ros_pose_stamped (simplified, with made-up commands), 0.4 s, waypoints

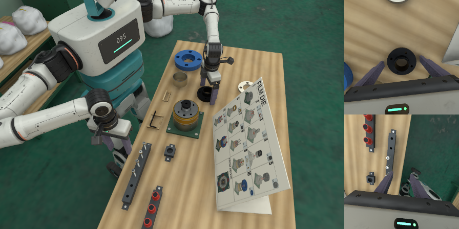R 339 -279 127, 0 0 -100, -93 -36 0, 60. L 423 244 16, 0 0 -100, 77 -64 0, 128. Base. Camera 734 -472 824, -37 49 -79, 82 58 -3
right_pose: {position: {x: 0.3392, y: -0.2788, z: 0.1273}, orientation: {x: -0.823, y: 0.568, z: 0.002, w: 0.000}}
right_gripper: {position: 0.0601}
left_pose: {position: {x: 0.4227, y: 0.2439, z: 0.0162}, orientation: {x: -0.905, y: -0.426, z: 0.002, w: 0.001}}
left_gripper: {position: 0.1280}
base: {forward: 0.0000, left: 0.0000, turn_left: 0.000}

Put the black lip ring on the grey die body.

right_pose: {position: {x: 0.3392, y: -0.2789, z: 0.1273}, orientation: {x: -0.823, y: 0.568, z: 0.002, w: 0.000}}
left_pose: {position: {x: 0.4224, y: 0.2434, z: 0.0146}, orientation: {x: -0.905, y: -0.425, z: 0.001, w: -0.001}}
left_gripper: {position: 0.0950}
base: {forward: 0.0000, left: 0.0001, turn_left: 0.000}
